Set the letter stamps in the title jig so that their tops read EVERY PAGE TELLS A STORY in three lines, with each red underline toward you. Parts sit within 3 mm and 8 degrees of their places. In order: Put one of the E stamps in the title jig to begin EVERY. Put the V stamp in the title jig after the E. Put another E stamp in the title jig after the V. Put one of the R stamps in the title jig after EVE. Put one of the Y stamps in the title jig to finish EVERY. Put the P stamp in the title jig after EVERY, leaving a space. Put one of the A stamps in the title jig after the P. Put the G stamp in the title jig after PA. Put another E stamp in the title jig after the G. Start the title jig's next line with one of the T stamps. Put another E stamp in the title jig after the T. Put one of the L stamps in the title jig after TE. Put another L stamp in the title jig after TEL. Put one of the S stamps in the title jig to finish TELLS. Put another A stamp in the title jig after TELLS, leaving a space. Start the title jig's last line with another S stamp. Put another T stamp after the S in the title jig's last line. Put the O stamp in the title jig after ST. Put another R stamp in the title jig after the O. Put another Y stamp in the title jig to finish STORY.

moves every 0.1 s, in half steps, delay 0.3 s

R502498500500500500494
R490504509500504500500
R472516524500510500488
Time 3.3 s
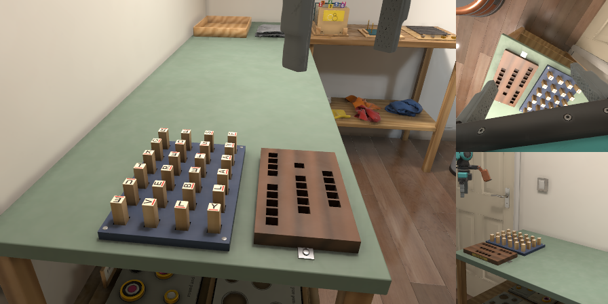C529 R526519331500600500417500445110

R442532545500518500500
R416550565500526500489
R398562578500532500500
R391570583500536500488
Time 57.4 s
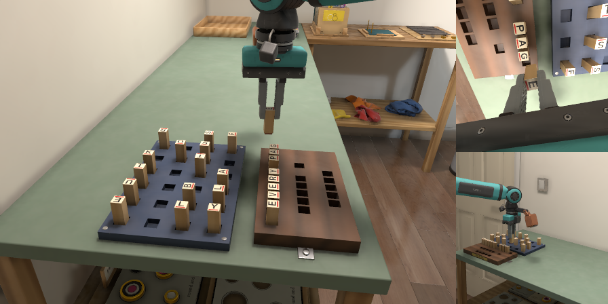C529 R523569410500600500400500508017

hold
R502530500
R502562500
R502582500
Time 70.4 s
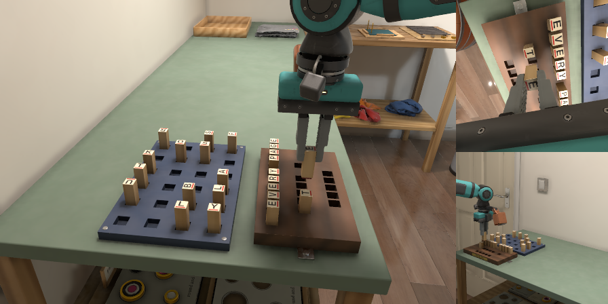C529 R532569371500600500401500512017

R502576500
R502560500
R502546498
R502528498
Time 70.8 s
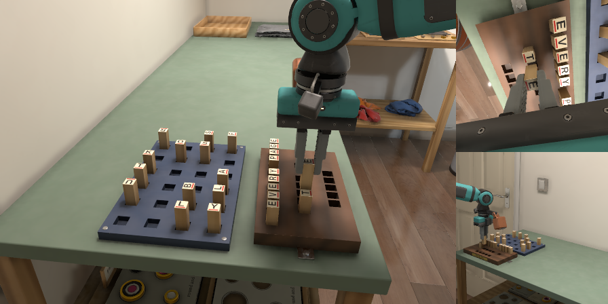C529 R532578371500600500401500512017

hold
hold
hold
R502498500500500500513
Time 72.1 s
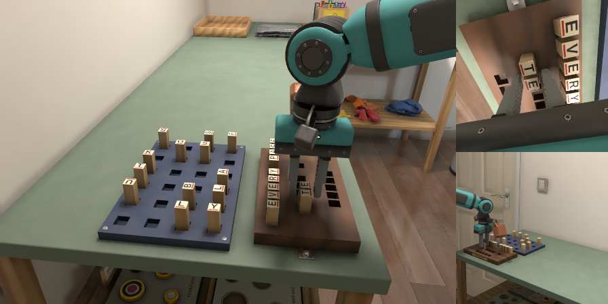C529 R532585371500600500401500512030

R382472490
R364484489
R360494489
R380506490
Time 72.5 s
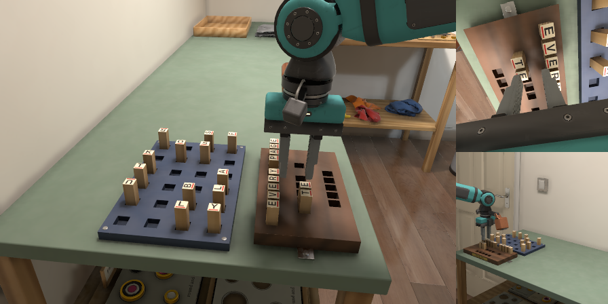C529 R523575370500600500401500512030

R406518490
R444536495
R472550497
R492554499
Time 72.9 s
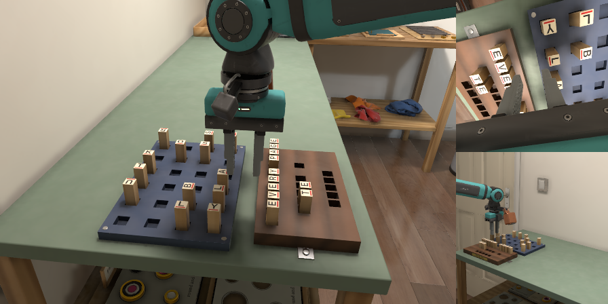C529 R504575369501600500401501512030

R500546498
R502528498
hold
hold
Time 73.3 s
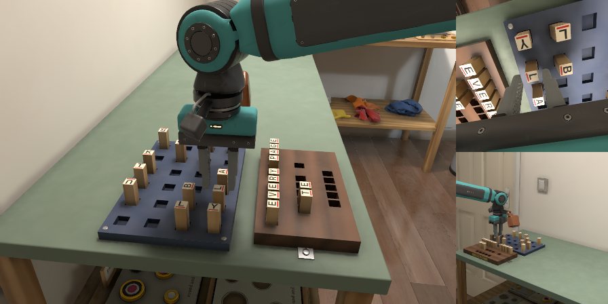C529 R497583369500600500401500512030

hold
hold
R502496500500500500470
hold
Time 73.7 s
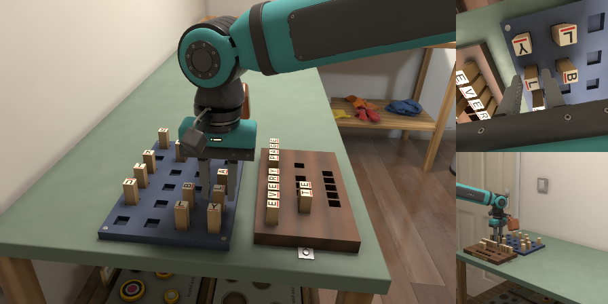C529 R497586368500600500401500512030

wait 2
R502494498
R502472498
R504444499
R510418502
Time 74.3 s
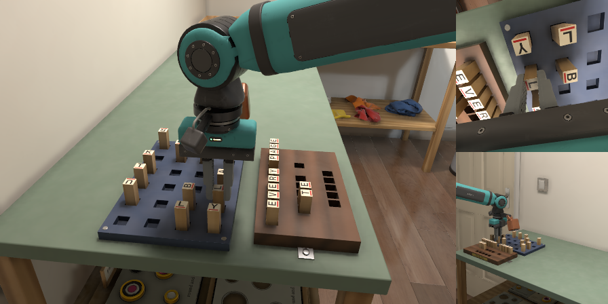C529 R496586368500600500401500512017

R522406504
R545416510
R568434516
R598460523
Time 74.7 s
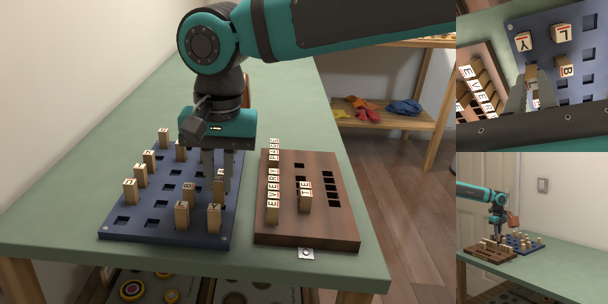C529 R497578369500600500401500512017

R619476528
R635490531
R637496531
R617502526
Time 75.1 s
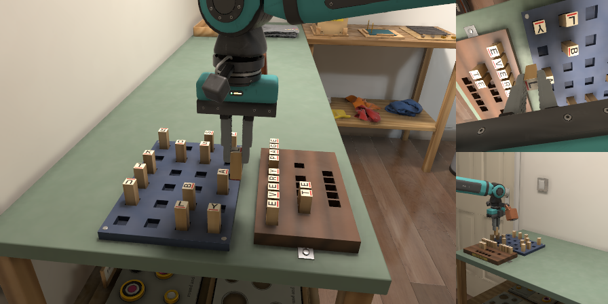C529 R508568371500600500401500512017

R592508520
R557508512
hold
hold
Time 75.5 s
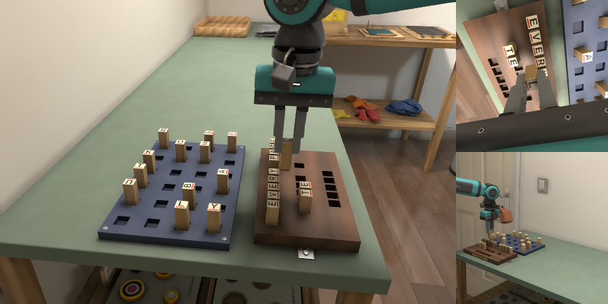C529 R526568375500600499401500512017

hold
hold
R504532499
R504564499
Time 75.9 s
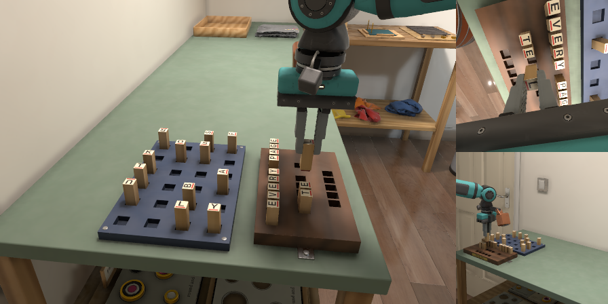C529 R533569377500600500401500512017

R502582498
R502576500
R502558498
R504544501
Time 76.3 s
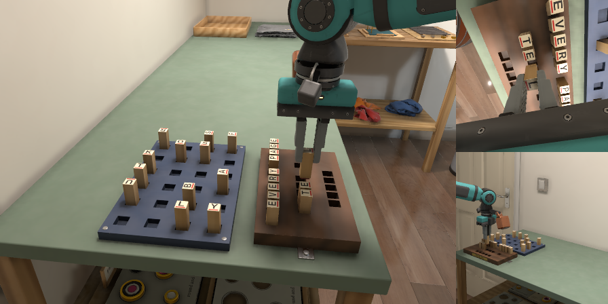C529 R533577377500600500401500512017

R504528499
hold
hold
hold
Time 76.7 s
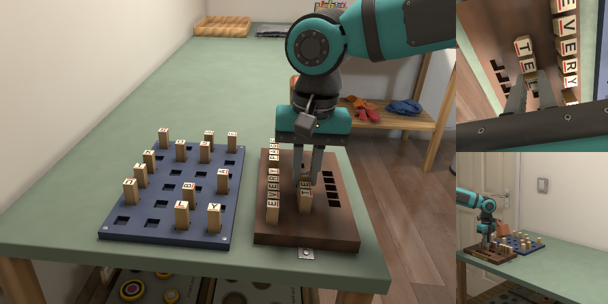C529 R533586377500600500401500512017

R502500500500500500513
hold
R502498500
hold
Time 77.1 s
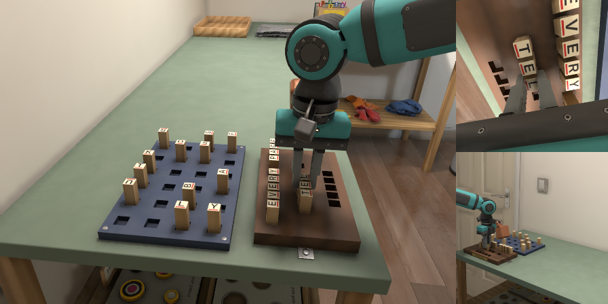C529 R533586377500600500401500512029

R502492498
R502470498
R498446498500496500500
R475434490500476500500
R445438479500450500500
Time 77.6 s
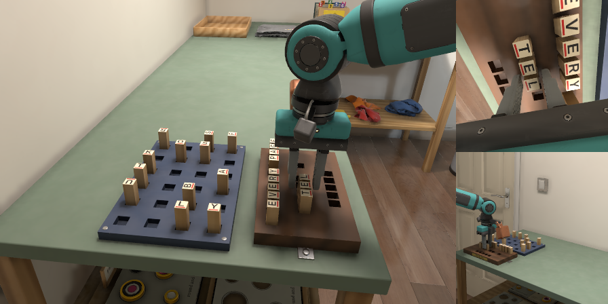C529 R533586377500600500401500512030

R405456462500416500500
R374472450500388500500
R356484441500370500500
R348492438500362502500
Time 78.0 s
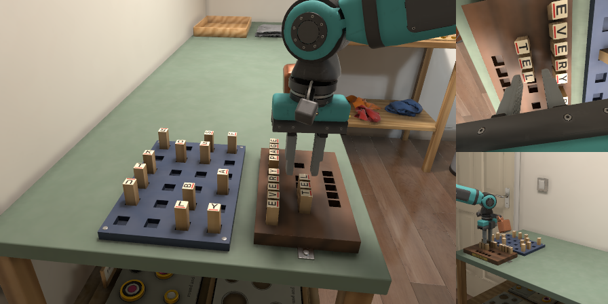C529 R528577375500600500400500496030

R346496438500358502500
R350498440498362502500
R371506448498382502500
R399518459498410502500
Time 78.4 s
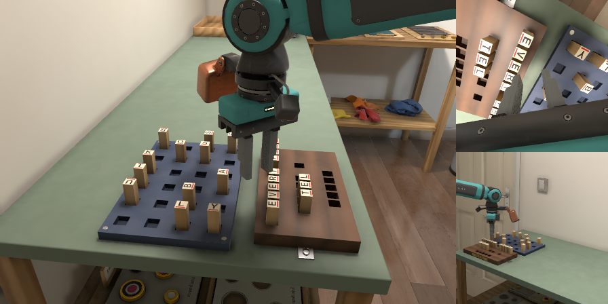C529 R505574366501600500426501433030

R439538476500444502500
R472552487
R493554495
R500546498
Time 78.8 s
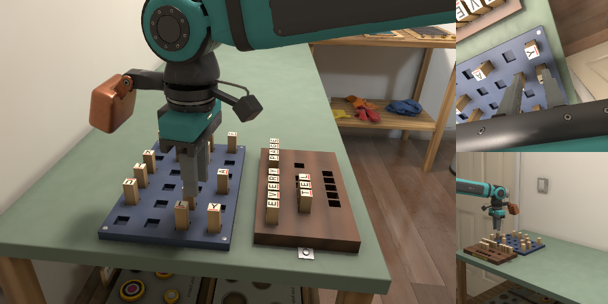C529 R485576359501600500480500402030

hold
R502514500
hold
hold
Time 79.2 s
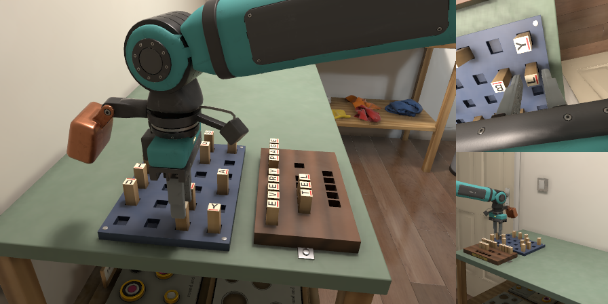C529 R483585357500600500488500401030

hold
hold
R502496498500500500470
hold
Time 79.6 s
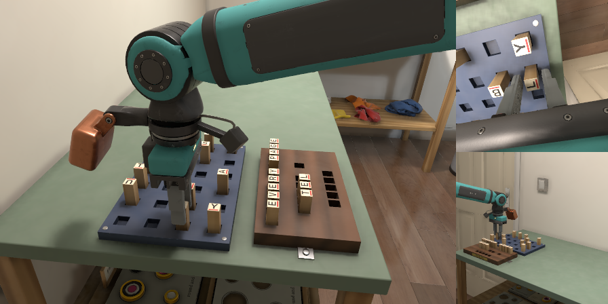C529 R483586358500600500488500401030

hold
hold
R502482500
R502458500
R506430501
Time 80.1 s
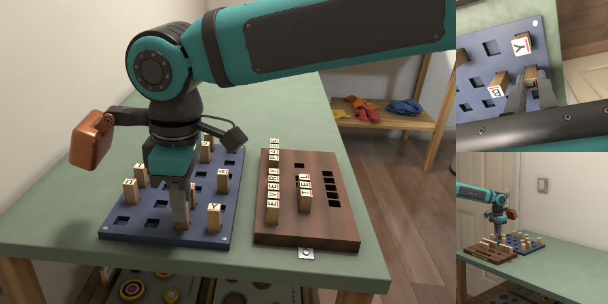C529 R483586357500600500488500401017

R513410504
R532410514500484500500
R558424528500458500500
R588448543500426500500
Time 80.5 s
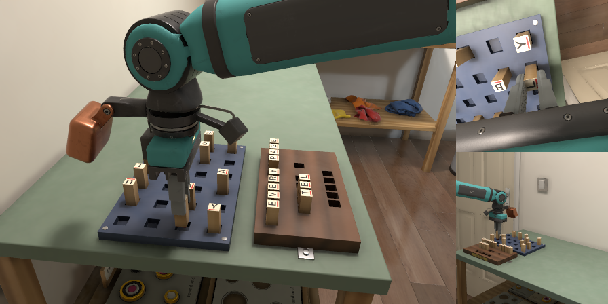C529 R483580358500600500488500401017

R616468556500400500500
R633484563500384500500
R639492566500376500500
R641496566500374500500
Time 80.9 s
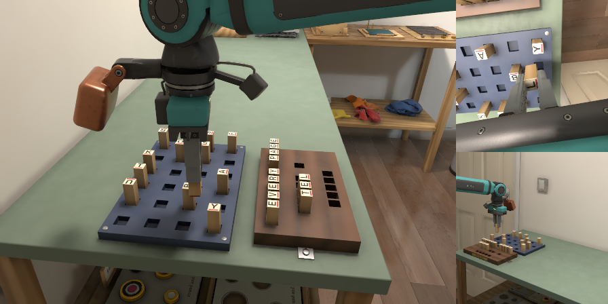C529 R492569362500600500513500401017

R639498566500374498500
R637498566500378498500
R618504556500394498500
R594508544500416498500
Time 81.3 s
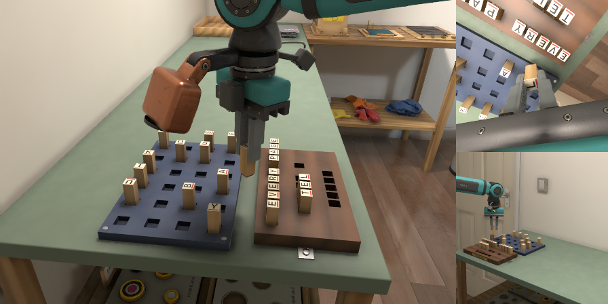C529 R513568373499600500572501431017

R558508528500446498500
hold
hold
R506498501
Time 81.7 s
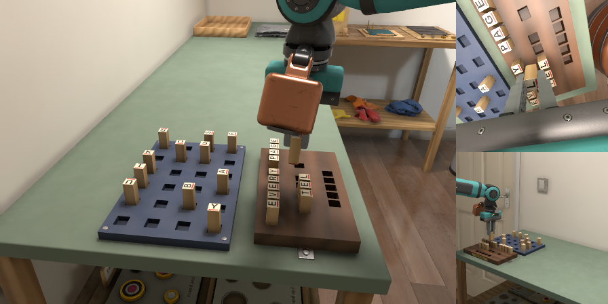C529 R531569382500600500598500480017

hold
hold
R504532501
R502564500
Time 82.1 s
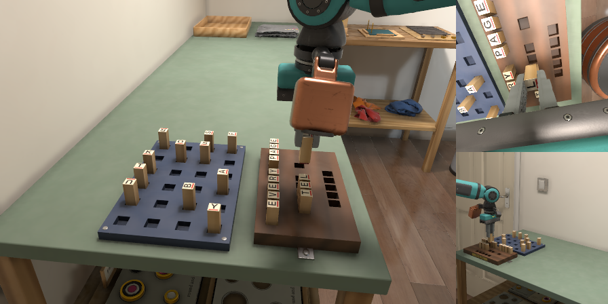C529 R533569383500600500599500488017

R502582500
R502576498
R502560498
R502546498
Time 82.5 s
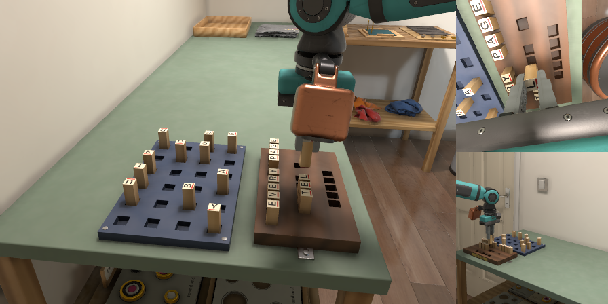C529 R534573383500600500599500488017

R502528498
hold
hold
hold
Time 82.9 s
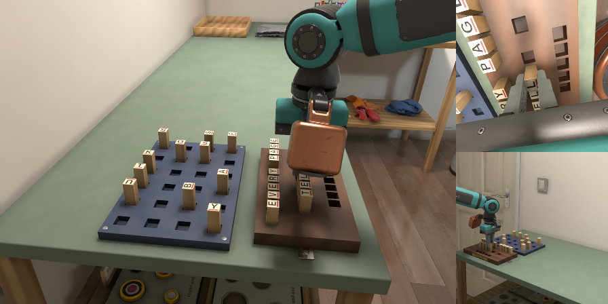C529 R534585383500600500599500488017

R504500501500500500513
hold
hold
hold
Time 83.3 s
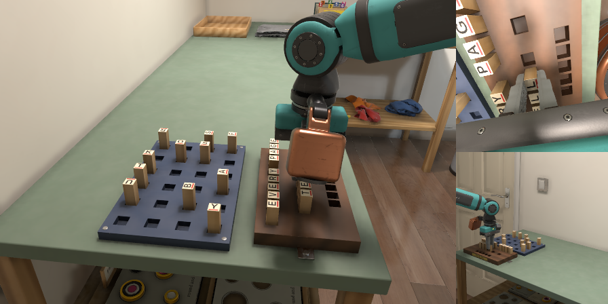C529 R534586383500600500599500488020

R502490498
R502468498
R498444502
R479434519
R453438541
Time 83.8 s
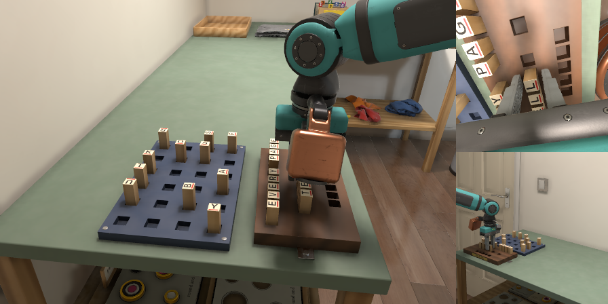C529 R534586383500600500599500488030

R419456570
R393472593
R375486607
R367494613
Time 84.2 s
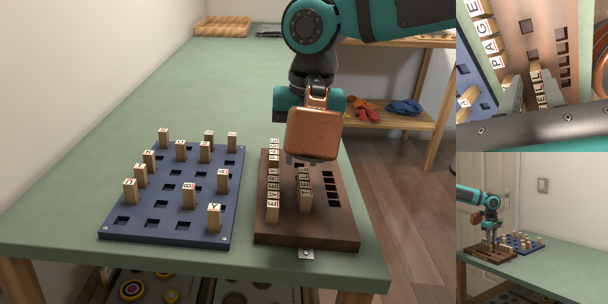C529 R529577386500600500599500488030

R365496613
R370500612
R389508595
R414520575
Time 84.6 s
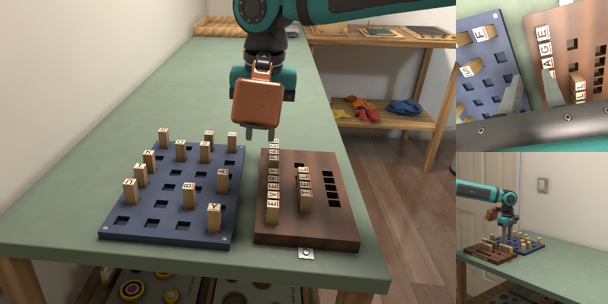C529 R510574403501600500599499488030

R448538544
R476552522
R493554507
R500546502
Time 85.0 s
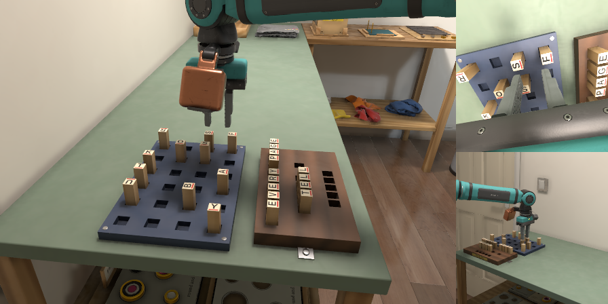C529 R492576418501600500599499488030

R502528500
hold
hold
hold
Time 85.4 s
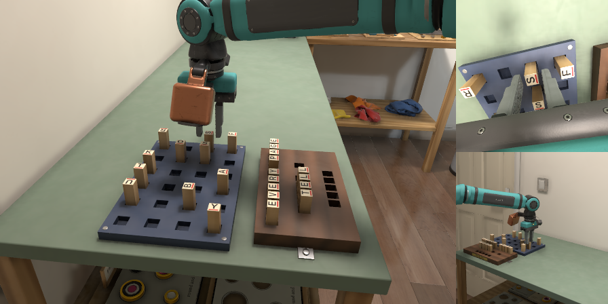C529 R490585419501600500599499488030

hold
R502496498500500500470
hold
hold
hold
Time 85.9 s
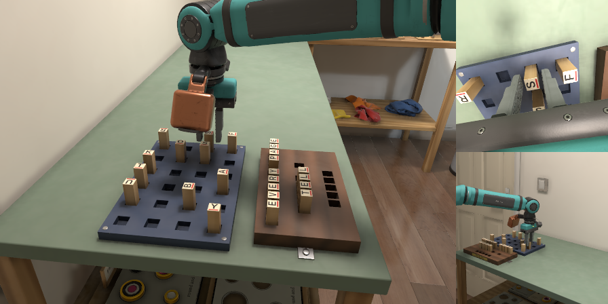C529 R490586420500600500599500488030

R502484500
R502458500
R507430497
R513408494
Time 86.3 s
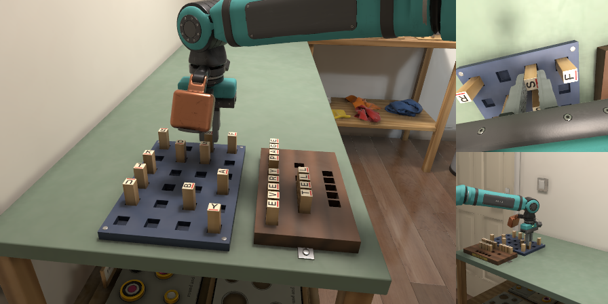C529 R490586419500600500599500488017

R530410481
R550424466
R578448446
R603468428
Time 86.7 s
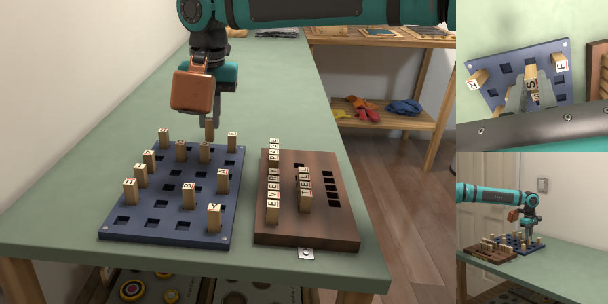C529 R492574419500600500599500488017

R620484417
R629492410
R631496409
R633496409
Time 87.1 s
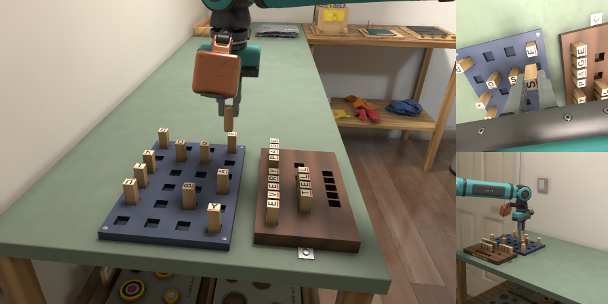C529 R505568409500600500599500488017

R621500417
R601506432
R569510453
R539508474
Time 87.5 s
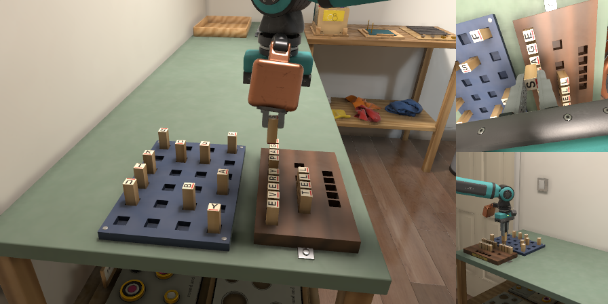C529 R526567395500600501599500488017

hold
hold
hold
hold
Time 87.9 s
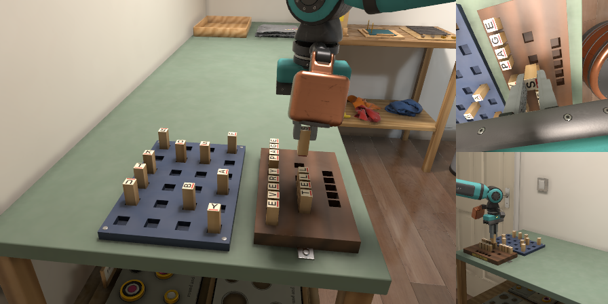C529 R534569389500600500599500488017

hold
R502530498
R502562498
R502580498
R502576498
R502558498
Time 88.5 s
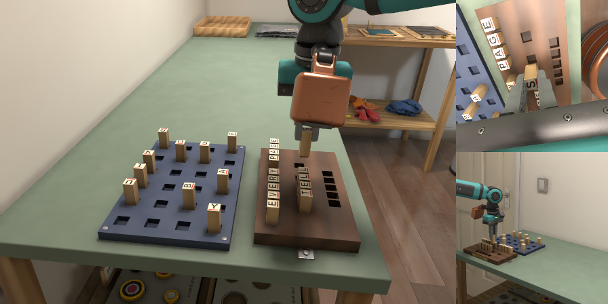C529 R534571388500600500599500488017

R502546498
R502528500
hold
hold
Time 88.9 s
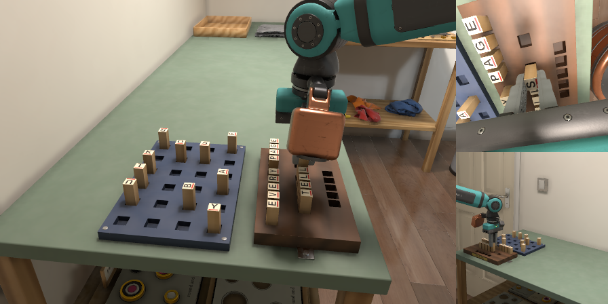C529 R534582388501600500599500488017

hold
R502498498500500502513
hold
hold
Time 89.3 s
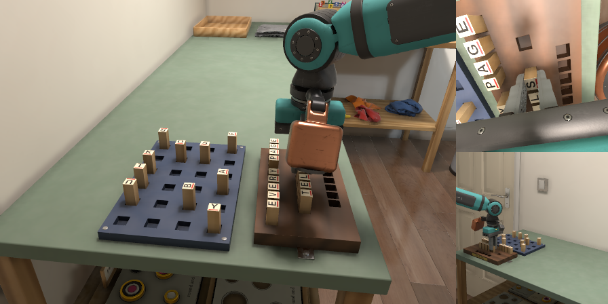C529 R534586388500600500599500488017

R504496501500500500500
R504492501
R502470500
R498446500
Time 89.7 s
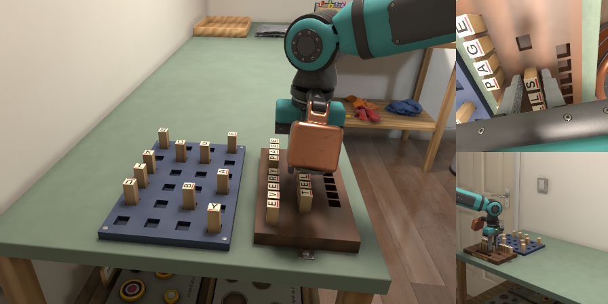C529 R534586388500600500599500488030

R477436494
R449440487
R410456479
R379472473
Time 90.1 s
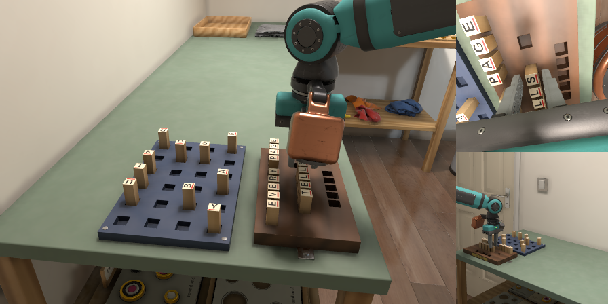C529 R534580388500600500599500488030

R359484468
R357494468
R377506471
R406518478
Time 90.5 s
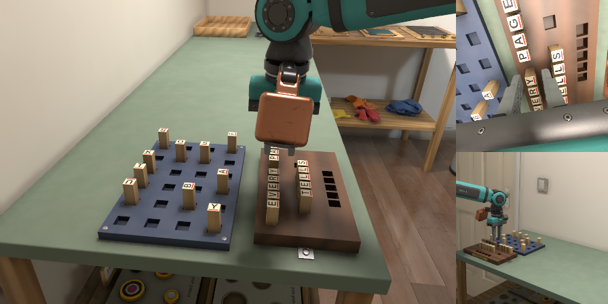C529 R517575385500600500599500488030

R443536486
R473552493
R492554497
R500546498
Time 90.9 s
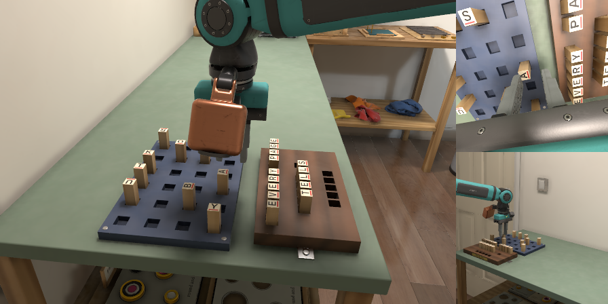C529 R500576381501600500599499488030

R502528498
hold
hold
hold
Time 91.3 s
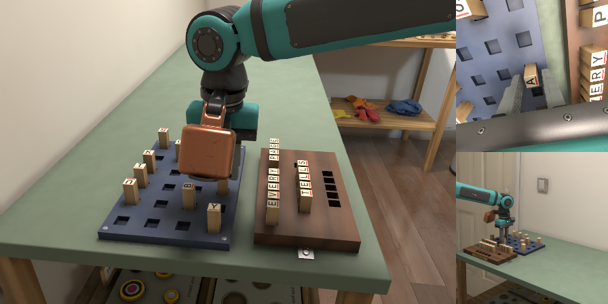C529 R498585381500600500599500488030

hold
R502496500500500500470
hold
hold
hold
